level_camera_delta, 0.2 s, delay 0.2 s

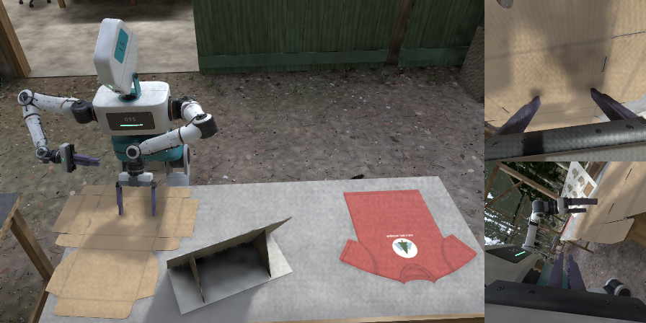R -694 1171 1327, 98 6 -18, -11 95 -30, 10. L -461 1216 1061, -3 87 -50, 100 0 -6, 128. Base. Camera 2045, -1 66 75, 100 2 0

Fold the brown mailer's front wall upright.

R484520498526514505490 L500500500 B500500500
